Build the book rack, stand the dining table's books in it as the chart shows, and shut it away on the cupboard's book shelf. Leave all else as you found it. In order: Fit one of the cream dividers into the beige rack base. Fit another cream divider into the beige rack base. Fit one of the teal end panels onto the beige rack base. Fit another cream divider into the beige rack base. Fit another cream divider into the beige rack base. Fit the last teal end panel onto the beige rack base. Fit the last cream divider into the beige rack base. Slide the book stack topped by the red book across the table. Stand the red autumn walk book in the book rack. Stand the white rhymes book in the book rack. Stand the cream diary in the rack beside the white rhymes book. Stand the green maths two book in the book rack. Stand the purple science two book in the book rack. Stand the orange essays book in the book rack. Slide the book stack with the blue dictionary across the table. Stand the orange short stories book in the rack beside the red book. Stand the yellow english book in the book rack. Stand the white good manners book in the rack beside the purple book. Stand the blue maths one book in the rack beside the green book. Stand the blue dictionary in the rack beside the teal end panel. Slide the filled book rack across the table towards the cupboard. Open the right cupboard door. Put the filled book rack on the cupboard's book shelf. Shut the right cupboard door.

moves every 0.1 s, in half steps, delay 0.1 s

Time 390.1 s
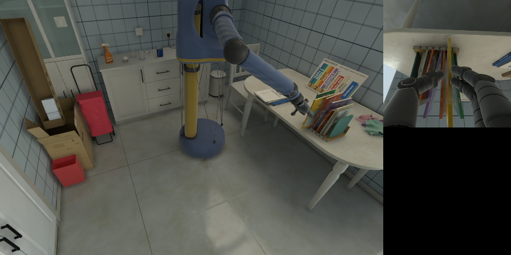C540 R701707539568565533459496591012t500482676i515516678m485518678e553586503

R495602509506506473500t500504500i500495500m500496500
R500602509504504477500t500504500i500495500m500496500e560580511
R513590514502502485500t500504500i500495500m500496500
R530570517t500504500m500496500
R538540519t500503500m500496500
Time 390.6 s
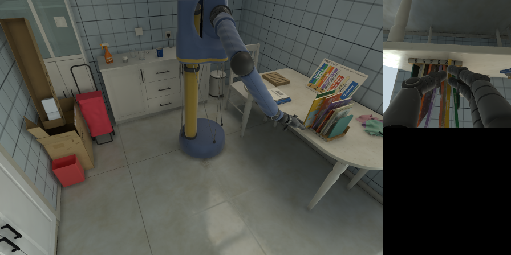C540 R702733540581549533462500592000t500489676i515508678m485512678e565603505

R547512522t500501500m500501501
R551498524500502500500t500505498i500495498m500498499
R552496525t500512494i500490495m500493497
R550496521t500519490i500484492m500487494
R545496518t500513494i500489495m500491497
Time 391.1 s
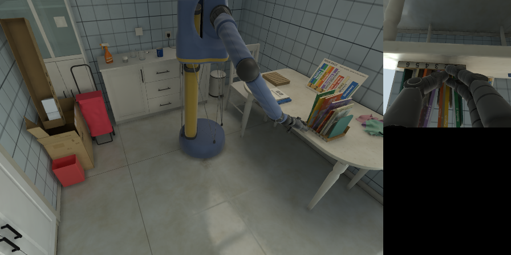C540 R712739545581548533462500593000t500492676i515505678m485507677e574611508

R528496511t500506497i500494498m500497499
R514496508t500499500i500499500m500502501
Rt500498500i500501500m500503501
Rt500499500
hold
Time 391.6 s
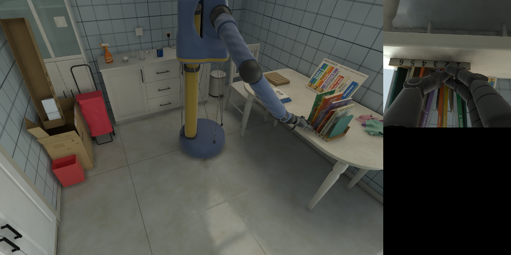C540 R720739548581548533463500593000t500492675i515505677m485505676e577614509

hold
R488492498t500499500i500501500m500504501
R470486497t500497501i500503501m500505502
R451472509497500505500t500487502i500513501m500513502
R442458534495500513500t500481501i500521500m500521501
R448460565494500519500t500477500i500525500m500521500
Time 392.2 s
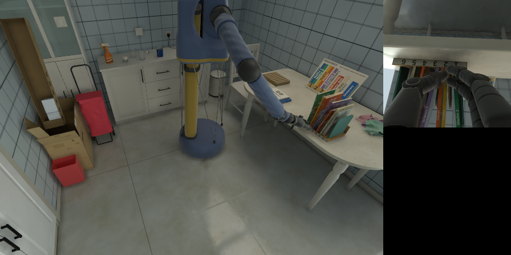C540 R715737548581549532463500593001t500488676i515510678m485512678e573610507

R458472591492500523500t500474500i500527500m500523500
R466480605490500526500t500470500i500527501m500527501
R468484606490500529500t500470500i500531500m500531500e514484499
R468482606491500527500t500472500i500530500m500531500
R466480605491500527500t500474500i500529499m500526499
